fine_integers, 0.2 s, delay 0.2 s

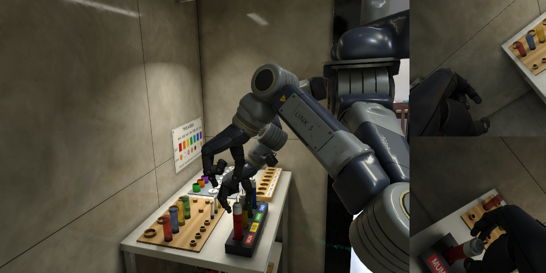R 375 68 136, 0 -1 -100, 92 38 0, 35, tips 15 20 124, 24 70 125, 6 70 125, -10 41 58, -22 41 53. L 342 278 303, 0 0 -100, -100 1 0, 14, tips 15 -27 124, 15 -67 126, 6 -44 74, -10 -40 66, -21 -39 60. Base. Camera 154 843 545, 36 -90 -23, -93 -36 -6
37521,6816,13606,17458,26054,-83,3463,1515,2038,12428,2445,6984,12545,601,7017,12514,-1011,4114,5833,-2206,4061,5297,34176,27837,30308,-22078,22326,-7,1378,1482,-2660,12403,1505,-6726,12569,642,-4351,7424,-982,-4042,6609,-2110,-3877,5980,0,0,0

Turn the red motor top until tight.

37487,6734,13581,7135,30639,-36,3562,1518,2065,12425,2345,7184,12545,595,7127,12513,-1011,4013,6433,-2106,3961,5797,34210,27776,30315,-22075,22319,2,1379,1488,-2583,12404,1492,-6696,12562,624,-4357,7416,-985,-4048,6609,-2085,-3870,5982,5,3,1
